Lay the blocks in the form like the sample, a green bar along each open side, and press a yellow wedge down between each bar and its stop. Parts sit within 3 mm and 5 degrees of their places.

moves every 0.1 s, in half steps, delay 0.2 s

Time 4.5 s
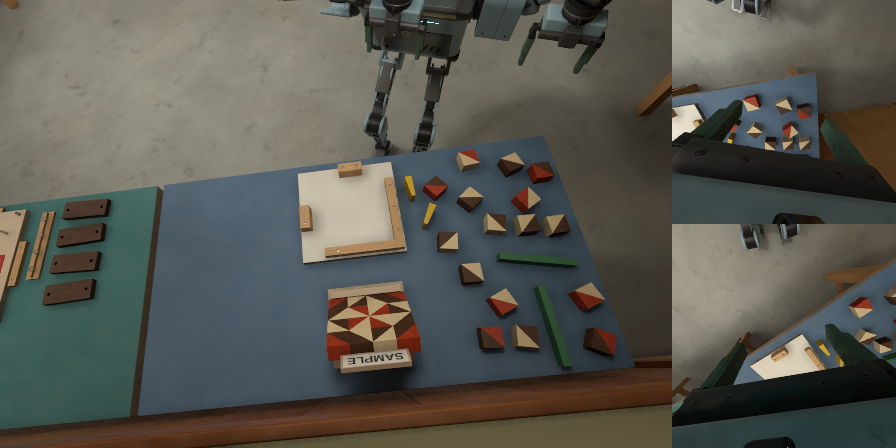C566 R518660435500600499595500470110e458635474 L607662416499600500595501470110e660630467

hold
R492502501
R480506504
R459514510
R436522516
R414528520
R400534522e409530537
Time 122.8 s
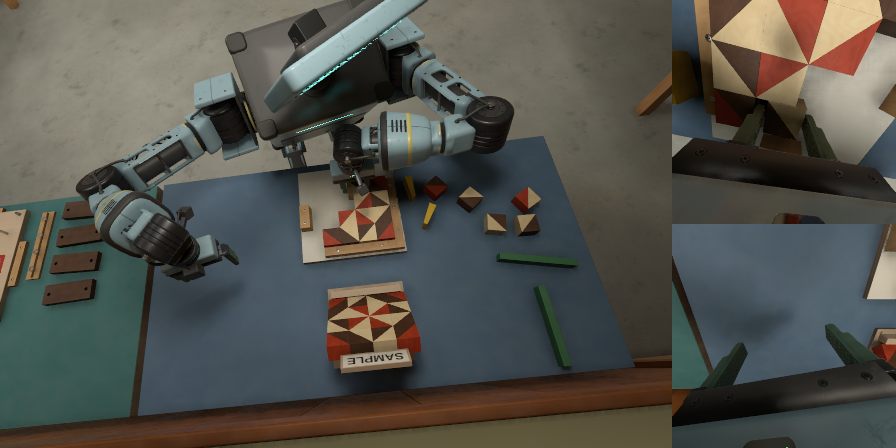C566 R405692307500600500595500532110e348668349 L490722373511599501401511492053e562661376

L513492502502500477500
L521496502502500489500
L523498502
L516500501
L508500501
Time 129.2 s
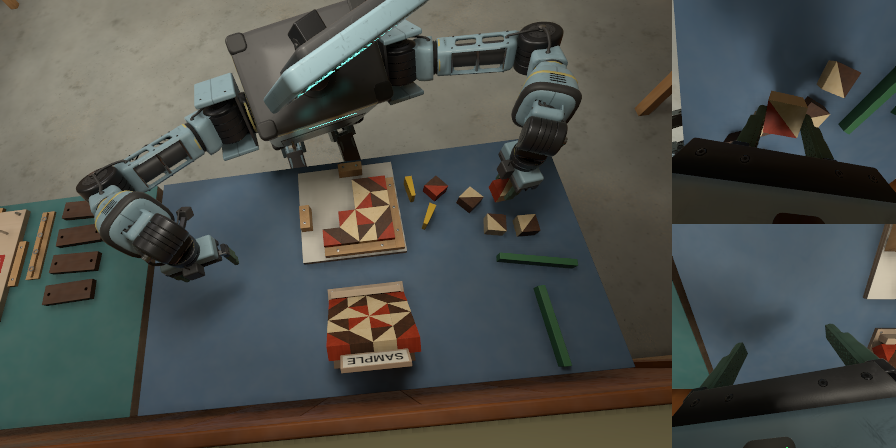C566 R405692307500600500595500532110e348668349 L580708361502600500507500400047e606666432

L376500499500558502500e481484439
L375498497500558502500e475482431
L376498499500556502500e466476425
L375498497498556502500e459480420
L375498497498556502500e450482416
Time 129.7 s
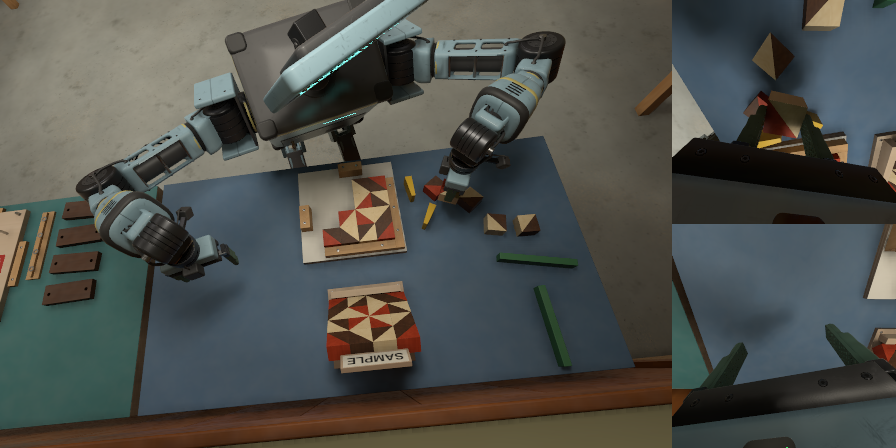C566 R405692307500600500595500532110e348668349 L546708361501600500455500411047e599660415

L375500497500558502500e439480412
L378500498500558500500e431482413
L375498497500556500500e423486415
L377500496500556502500e412490419
L380498498500556502500e409492427
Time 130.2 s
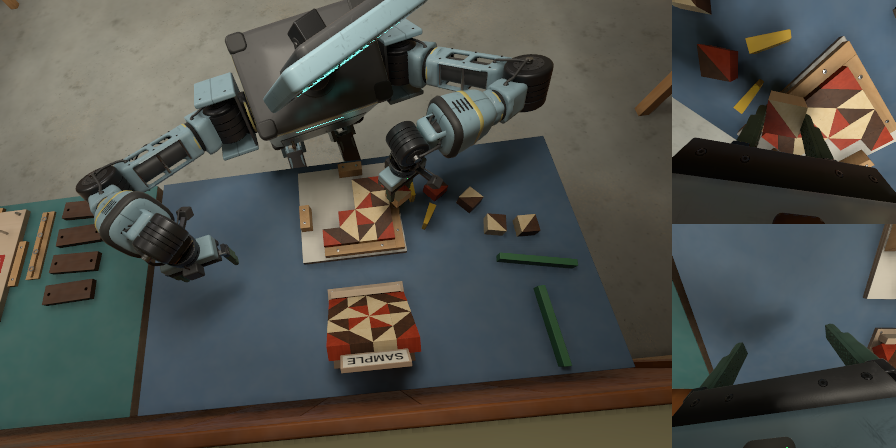C566 R405692307500600500595500532110e348668349 L512708361501600500415500447047e581655391

L390498498498548502500e411494439
L406500497498538502500
L433504498498524500500
L461506499500510500500
L484504499
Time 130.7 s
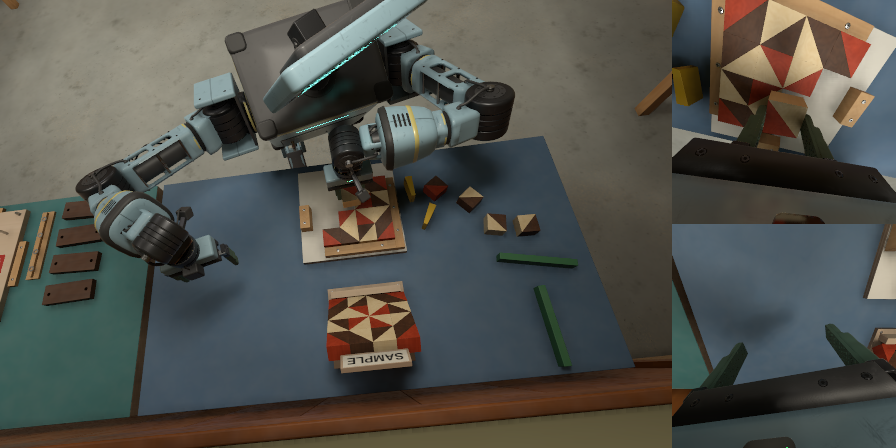C566 R405692307500600500595500532110e348667349 L482708361500600500401500489047e558654376

L496502499
L500502500
hold
hold
hold
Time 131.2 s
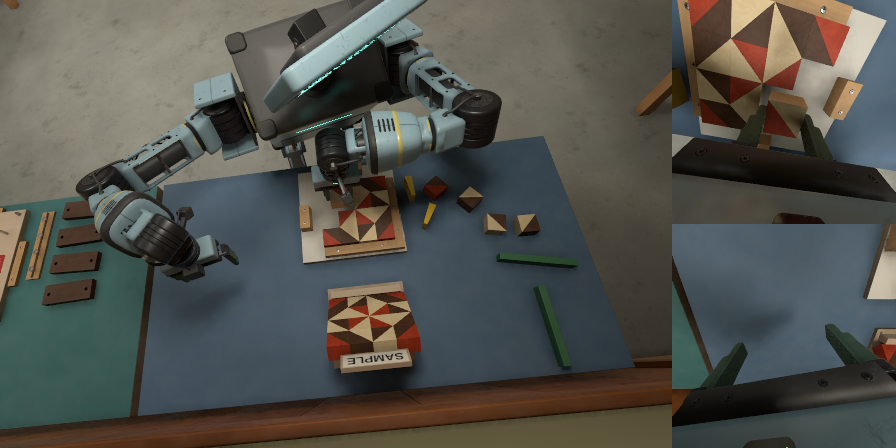C566 R405692307500600500595500532110e348667349 L479709361500600500400500491047e556654375

hold
L500516502498502498500
L500534502498504498500
L500544500
L500546500e499518494
L500538500
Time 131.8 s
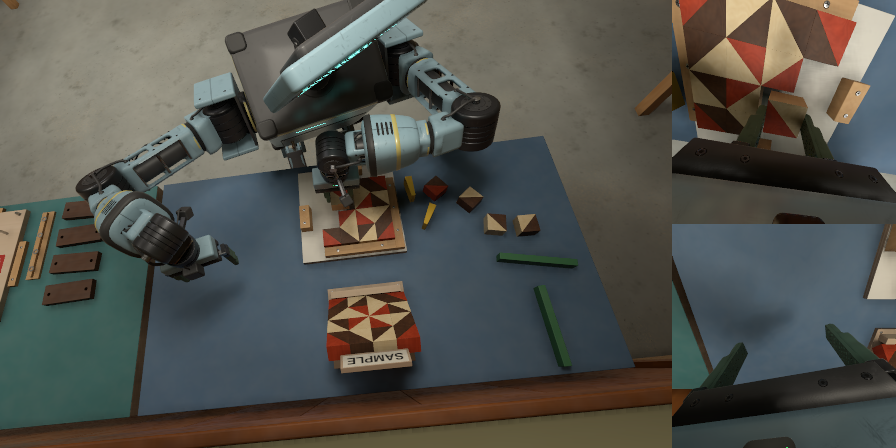C566 R405692307500600500595500532110e348668349 L479716361501600499400501493047e556658374

L500526500
L502516498
L501510494
L501504494
L501502496500500500510
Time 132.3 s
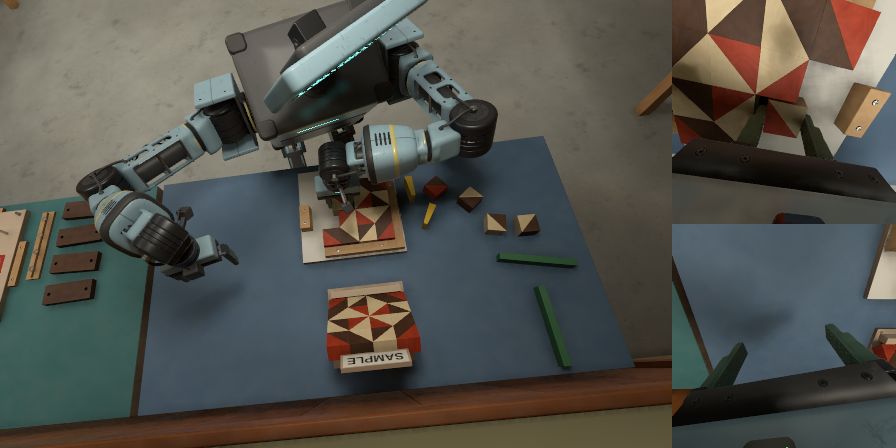C566 R405692307500600500595500532110e348668349 L479722361501600499400500493047e556661373

L501502496500500500506
hold
hold
L498498500500502498500
L498494500501502486500
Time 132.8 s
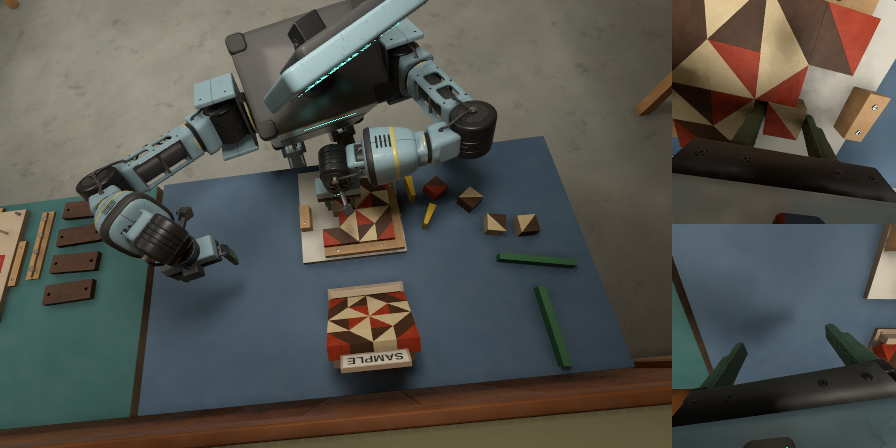C566 R405692307500600500595500532110e348668349 L479723360501600499400501493053e556661373

L500492500503500473500
L500490500502500467500
L504490501502500465500
L513492502502500475500e465476498
L521496502502500487500
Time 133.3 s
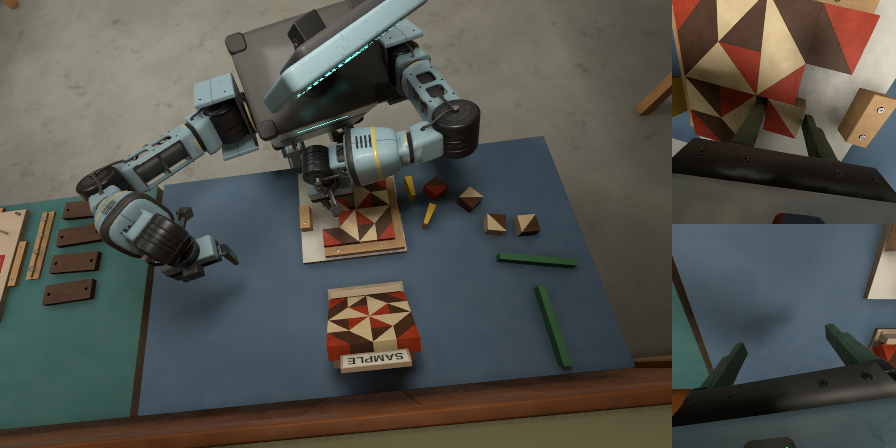C566 R405692307500600500595500532110e348668349 L479720360524597500403524493053e543655371

L523500502
L516500501
L508500501
hold
hold
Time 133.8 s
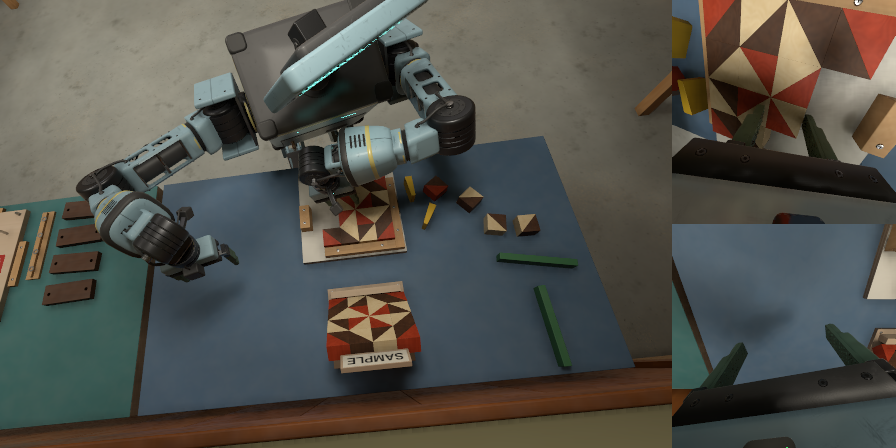C566 R405692307500600500595500532110e348668349 L483720361529596501405529494053e544654371

hold
L498498500
L496494499
L496484499
L498478500
L508476501500494502500
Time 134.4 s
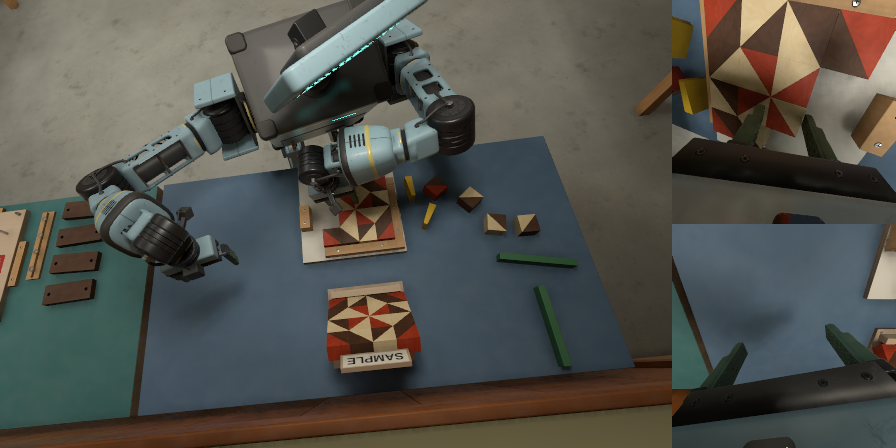C566 R405692307500600500595500532110e348668349 L483718360529596501405529493053e543653372

L522476498501488504508
L548486493499476504500e555492520
L573496491499464506500e576500529
L595500488498458509500e597506541
L611502486498456509500e605508554
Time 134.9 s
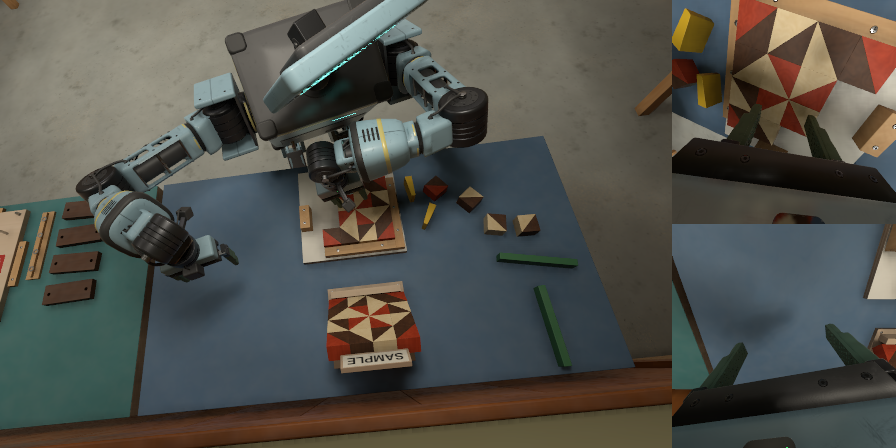C566 R405692307500600500595500532110e348668349 L493714359525597505406526477061e555651376

L616502487498456509500e603512562
L615500485496456509500e596516568
L615502483495456507500e588520571
L617502483493454507500e577518573
L617502483493454507500e566518573
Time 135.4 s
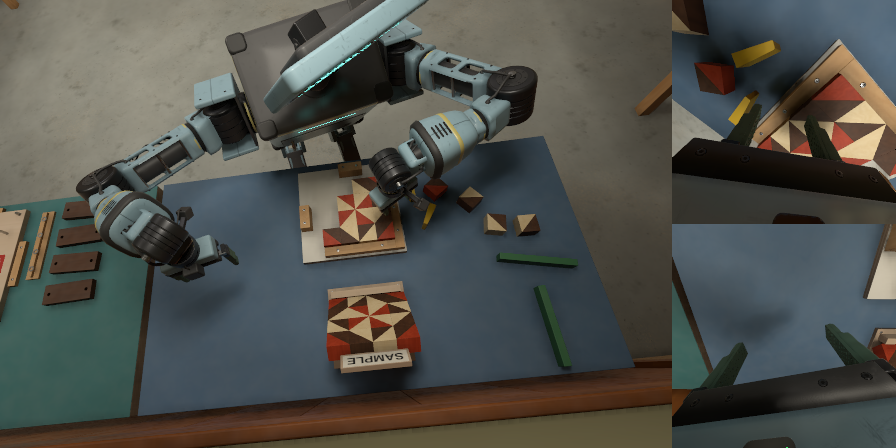C566 R405692307500600500595500532110e348668349 L524714354513599510422516439061e582655392

L616500481493456505500e555518569
L618500480492456503500e546518565
L618500480492454503500e540520560
L619500482492454503500e533518555
L617502483491456504500e525516546
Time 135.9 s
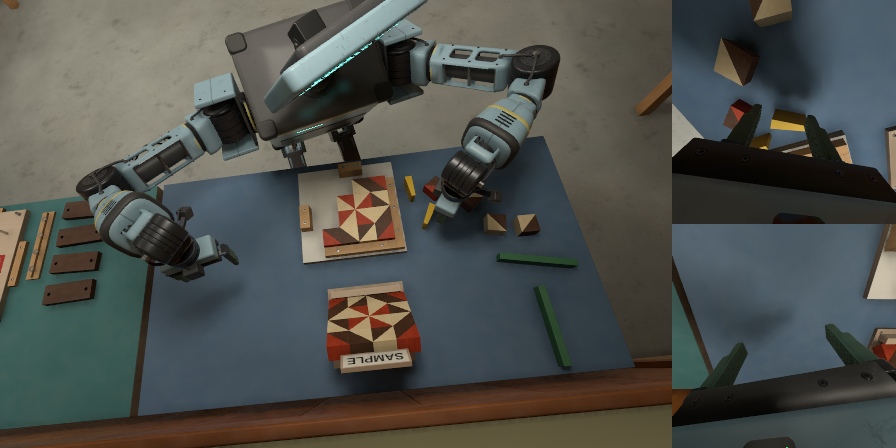C566 R405692307500600500595500532110e348668349 L556714348503600506455507411061e597660411

L607500482490462502500e519514537
L590502483494470499500e513514526
L563508488496482499500e506508511
L537514493498492500500
L516512497
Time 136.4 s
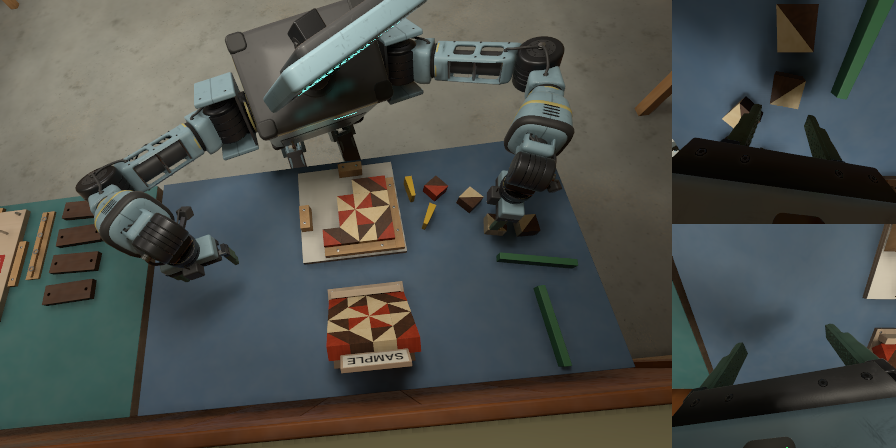C566 R405692307500600500595500532110e348668349 L582715344500600500485500401061e602664420

L506512499
hold
hold
L498500500
hold
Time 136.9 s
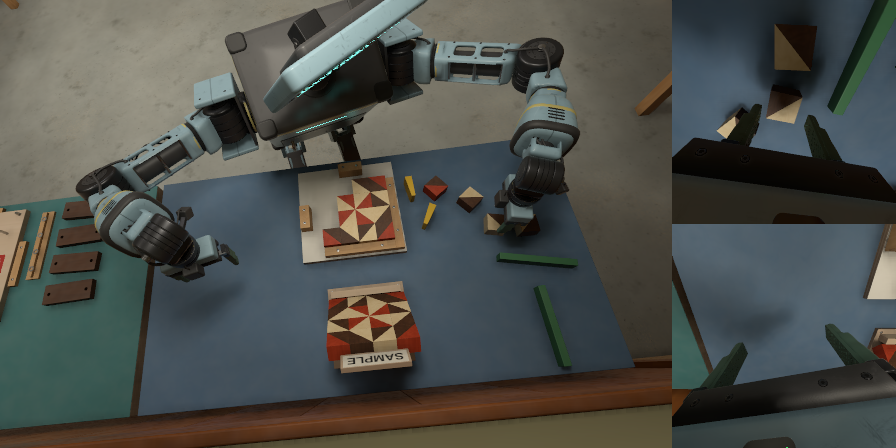C566 R405692307500600500595500532110e348668349 L585717343500600500486500401061e602665420

L500502500
hold
L500500500
hold
L500502500
L500516500500500498500
L500532502
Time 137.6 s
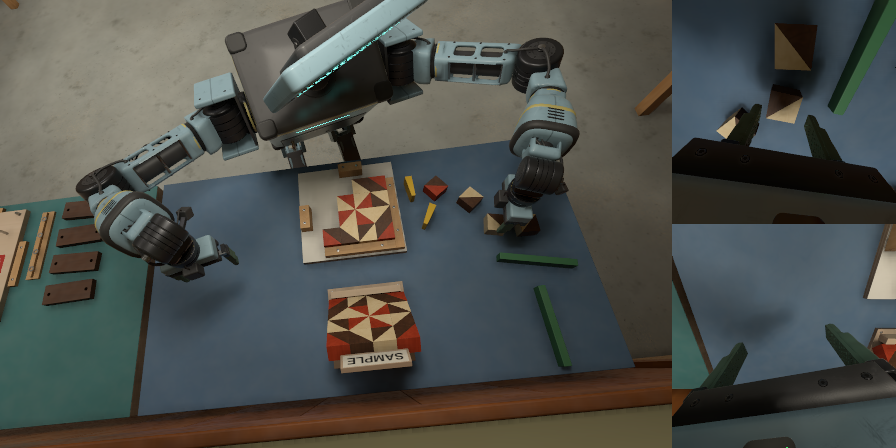C566 R405692307500600500595500532110e348667349 L584717343500600500485500401061e602666420

L502540502502500498500
L502538502
L500522500
L500508500500500500460
L500502500500500500460
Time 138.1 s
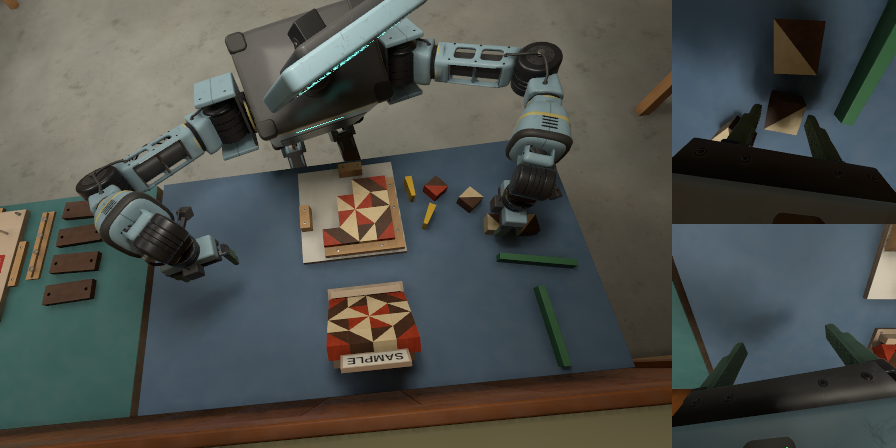C566 R405692307500600500595500532110e348668349 L585726343501600500485501401061e603669419

L500500500500500500460
L500500500500500500490
L500498500500500500490
L500482500500500500490
L500462500e496478499
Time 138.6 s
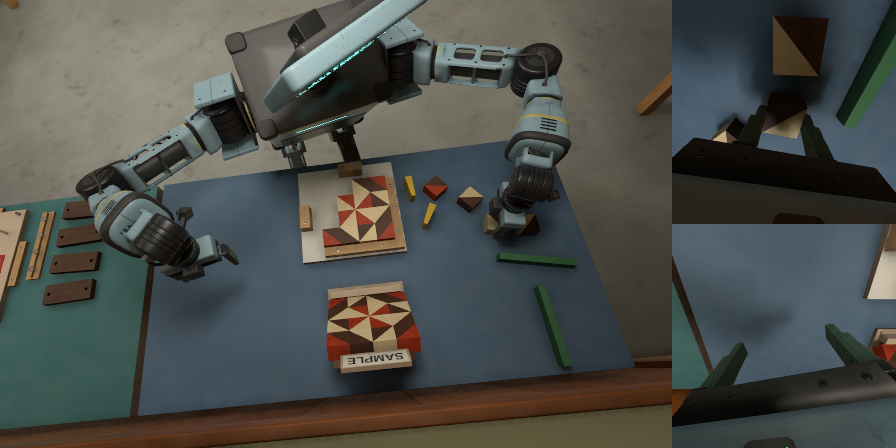C566 R405692307500600500595500532110e348668349 L585726344501600500485501401047e603669419

L496438499
L490422500500498500500
L470434502
L445458502500496500500
L415480503500494500500
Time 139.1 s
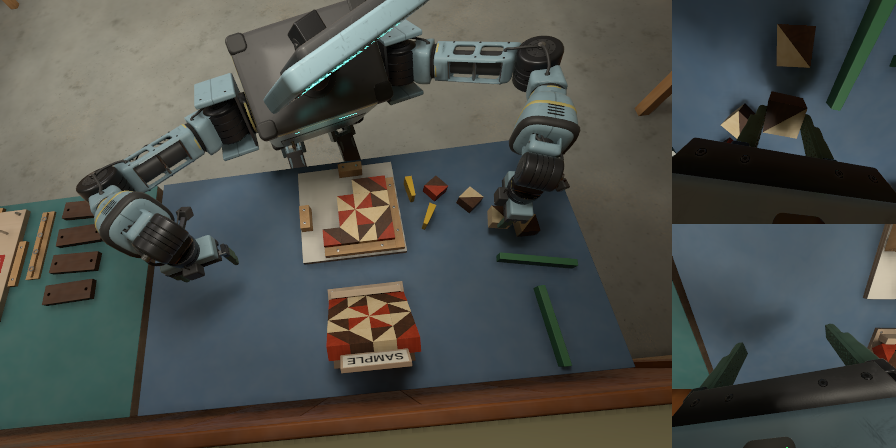C566 R405692307500600500595500532110e348668349 L582711344501600500486500401047e601663419

L393494505500494502500e485482474
L381500506500494502500e480478467
L379500506500492502500e471478454
L377500506502492502500e466478449
L377498506500492502500e459476444
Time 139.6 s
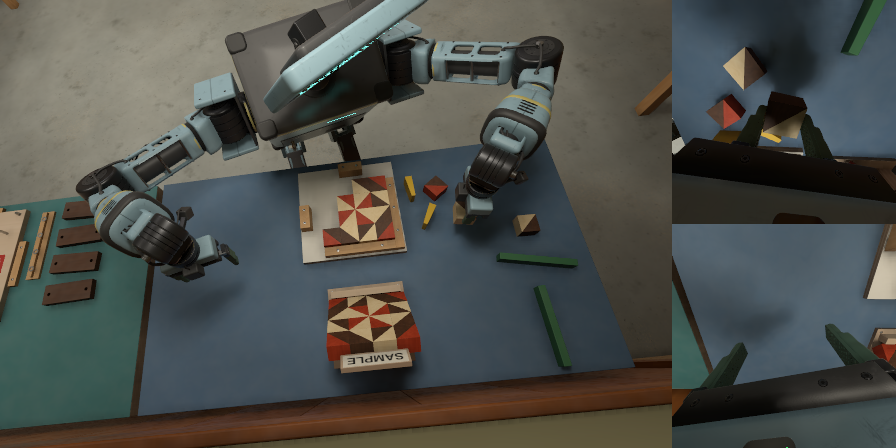C566 R405692307500600500595500532110e348668349 L554708346501600500493500400047e596657411

L377498506500492500500e452478440
L377500506500494500500e446476439
L379500504500494502500e440476440
L379498504500492502500e434480439
L379500506500492502500e426482440
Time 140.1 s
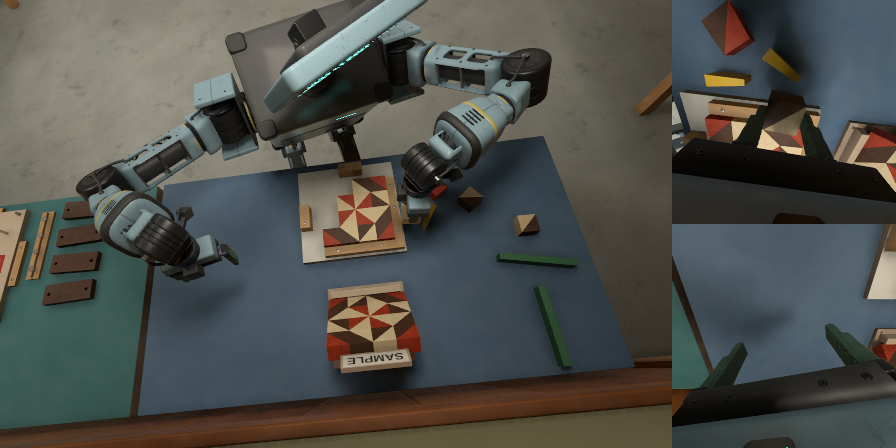C566 R405692307500600500595500532110e348668349 L520708348501600500499500400047e582651395

L379500506500494502500e418482444
L379498504500494500500e411482447
L381498504500492500500e403484451
L391500504e412488461
L407500505498496502500
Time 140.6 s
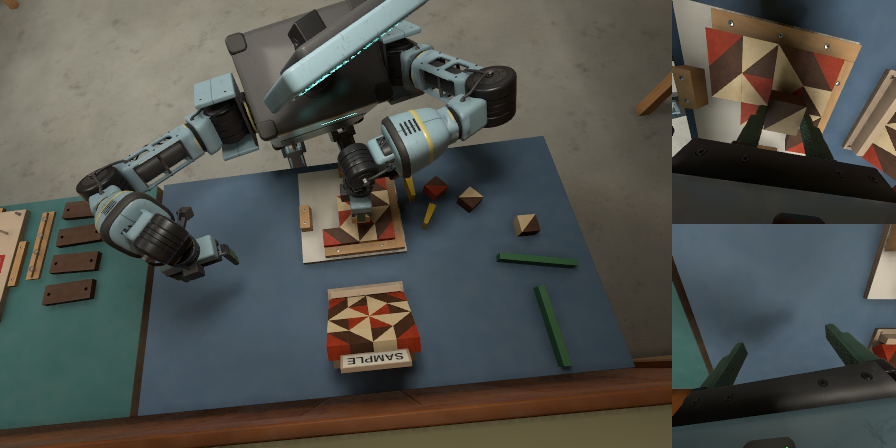C566 R405692307500600500595500532110e348668349 L487708350501600500506500400047e558646380

L434502504498496502500
L462504501
L484506499
L496504501
L500502500
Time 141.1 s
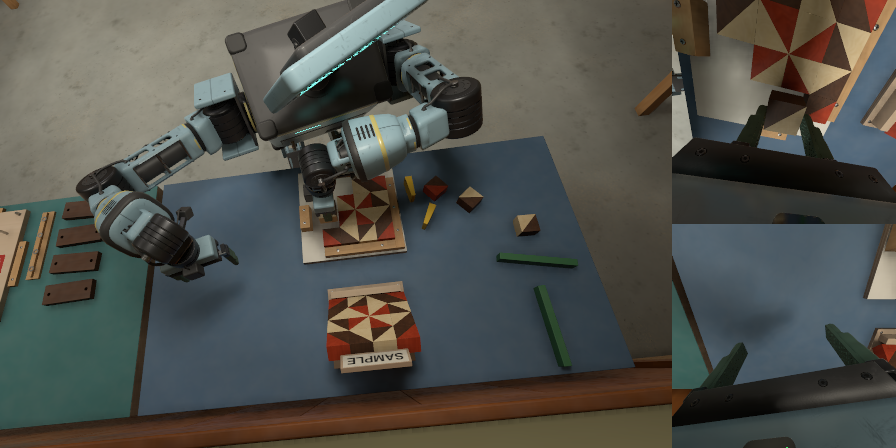C566 R405692307500600500595500532110e348668349 L471709351500600500509500400047e545645375

hold
L500502500
hold
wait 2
L505512503500502502500
L507528507
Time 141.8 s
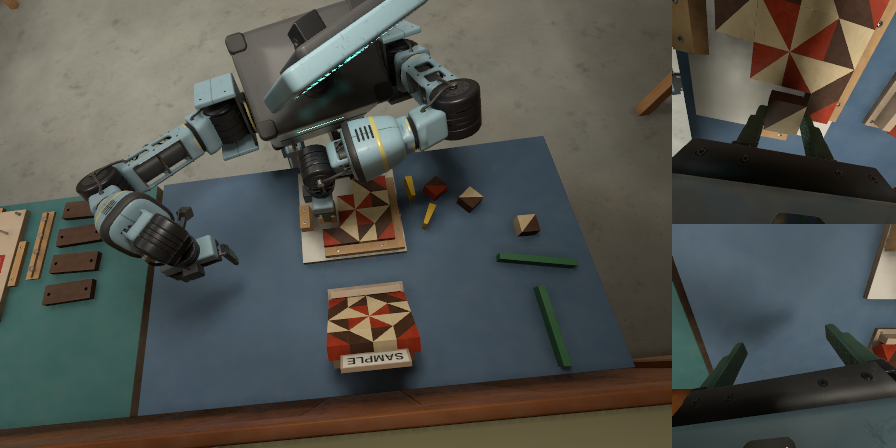C566 R405692307500600500595500532110e348668349 L471710351500600500509500400047e545646375

L505538505500502502500
L500540502e501514494
L500532500e499508496
L500522500
L504514499
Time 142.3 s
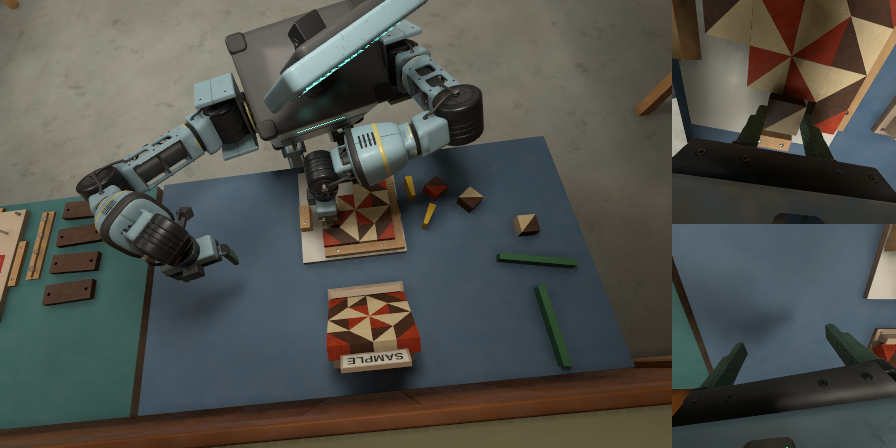C566 R405692307500600500595500532110e348668349 L472718352499600500507500400047e546649374

L506508499
L506504501
L504502501500500500510
L506502501500500498506
hold
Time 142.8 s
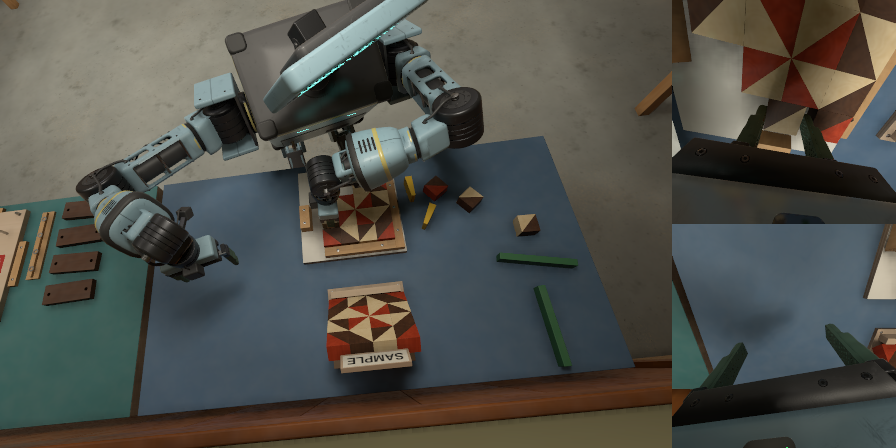C566 R405692307500600500595500532110e348668349 L472721352498600500507500400047e547651373

L500500500
L498500500498500500500
L498498500488500500500
L500496500473500499500
L500496500465500496500
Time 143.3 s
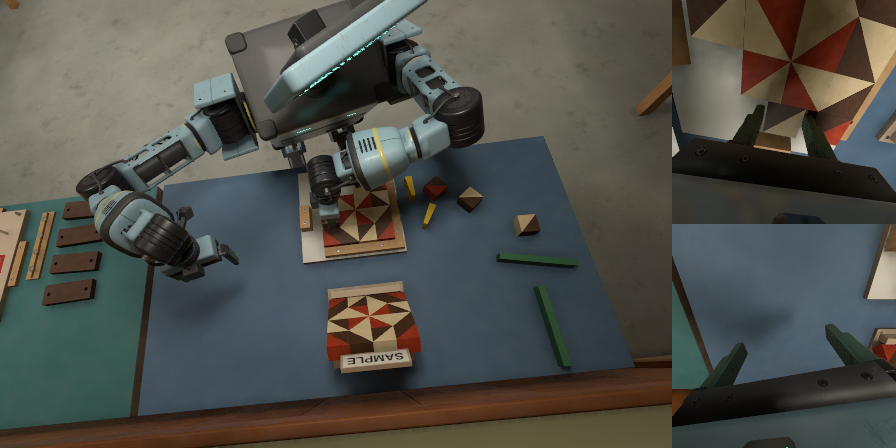C566 R405692307500600500595500532110e348668349 L473721352499600498508498400053e548650374

L500496498467500496500e489460516
L502498487477500498500
L502498479487500498500
L504500477
L503502481
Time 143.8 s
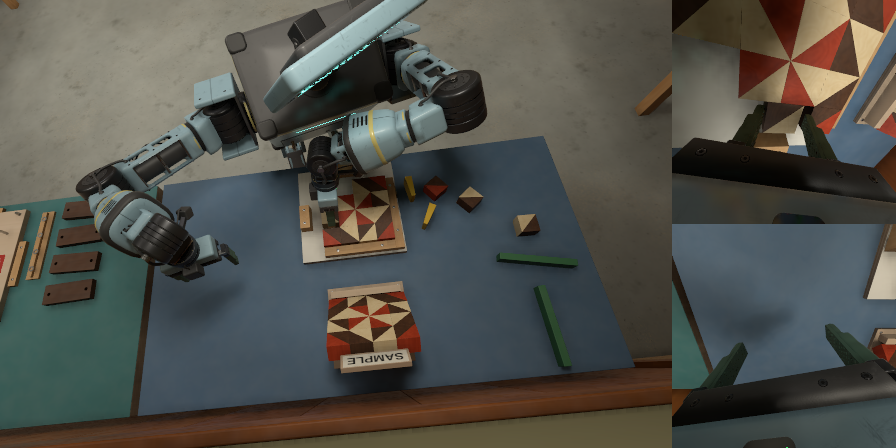C566 R405692307500600500595500532110e348668349 L473720350500596472507472404053e546642377

hold
hold
hold
L500496502
L499492506
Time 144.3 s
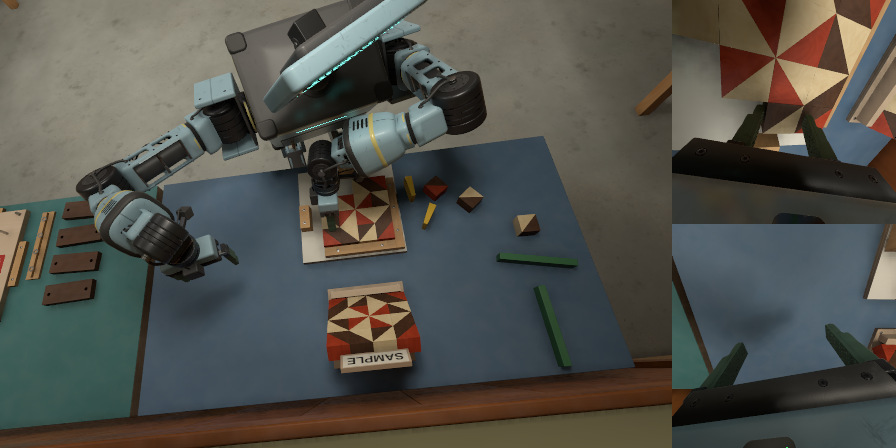C566 R405692307500600500595500532110e348668349 L473720348501596472507472404053e546643377

L499484504
L500476502
L510472500500492500500e513498506
L524474500502480500508e521508502
L549486499504460501500
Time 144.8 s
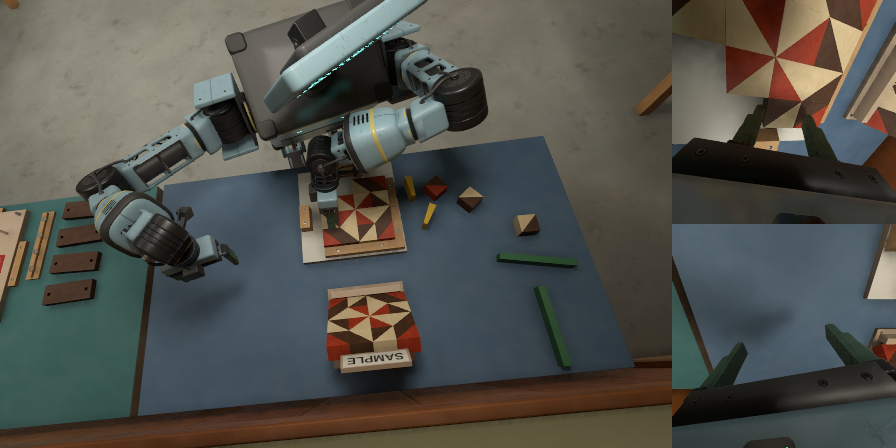C566 R405692307500600500595500532110e348668349 L474715348501596471509471405053e547642378

L571496499506442501500
L594502501508432501500
L608502500507428503500e561496533
L614500499507424505500e573516533
L612500500507424505500e575528533
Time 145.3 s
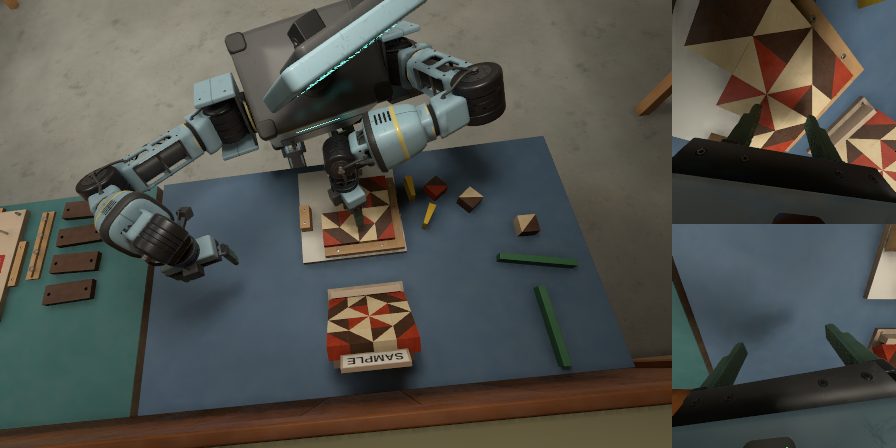C566 R405692307500600500595500532110e348668349 L495714348513597480557476421061e560642383

L610502500505426505500
L609502498505426503500
L609500498503424506500
L609500498503424506500e556510553
L609500498501426506500e548508552
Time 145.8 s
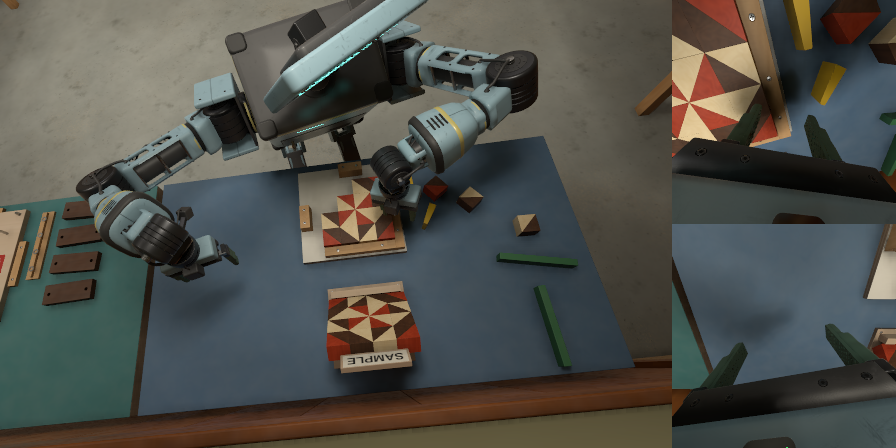C566 R405692307500600500595500532110e348668349 L525714347516599495596483479061e580648394

L606500499501426506500e546512552
L608500498499426506500e542514551
L607500495497426505500e540520550
L607500495497426505500e539534544
L607502497497426505500e534534541
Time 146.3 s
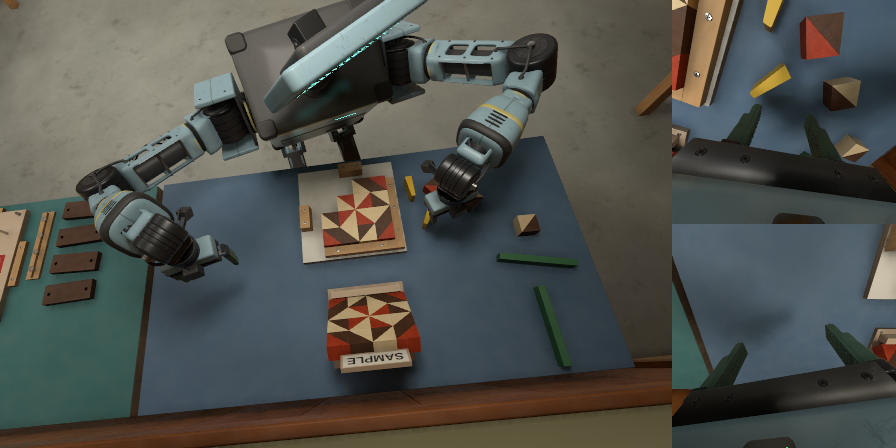C566 R405692307500600500595500532110e348668349 L555713346509599504587490547061e592652409

L609502494497426505500
L609500494494426503500
L607500495494426503500
L607500495494428501500e512510520
L599502494494436501500e506502511
